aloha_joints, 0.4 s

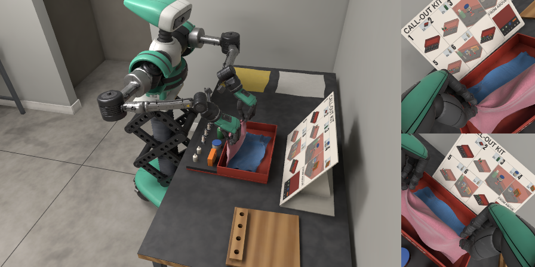R joints 70 101 -58 115 97 -53 8, 455 -399 157, 2 10 -100, 98 17 3, 0, tips 16 35 124, 21 48 125, 3 45 125, -13 47 122, -27 49 109. L joints 99 -7 -89 80 54 -79 81, 487 -218 125, 1 -9 -100, -98 18 -3, 0, tips 17 -33 124, 23 -47 124, 5 -45 125, -13 -47 122, -28 -49 110. Torso joints 233. Base. Camera 645 -1361 975, -24 74 -63, 96 27 -5
[1.734, -0.116, -1.552, 1.395, 0.948, -1.376, 1.420, 0.00, 0.017, -0.033, 0.124, 0.023, -0.047, 0.124, 0.005, -0.045, 0.125, -0.013, -0.047, 0.122, -0.028, -0.049, 0.110, 1.230, 1.765, -1.010, 2.014, 1.701, -0.928, 0.131, 0.00, 0.016, 0.035, 0.124, 0.021, 0.048, 0.125, 0.003, 0.045, 0.125, -0.013, 0.047, 0.122, -0.027, 0.049, 0.109, 0.233, 0.000, 0.000, 0.000]

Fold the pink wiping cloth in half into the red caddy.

[1.700, -0.119, -1.584, 1.351, 0.923, -1.322, 1.407, 0.00, 0.018, -0.057, 0.115, 0.019, -0.034, 0.118, 0.005, -0.040, 0.122, -0.013, -0.048, 0.122, -0.028, -0.050, 0.110, 1.193, 1.694, -1.032, 1.961, 1.641, -0.891, 0.138, 0.00, 0.018, 0.061, 0.113, 0.019, 0.033, 0.118, 0.004, 0.039, 0.121, -0.013, 0.047, 0.122, -0.027, 0.049, 0.109, 0.233, 0.000, 0.000, 0.000]
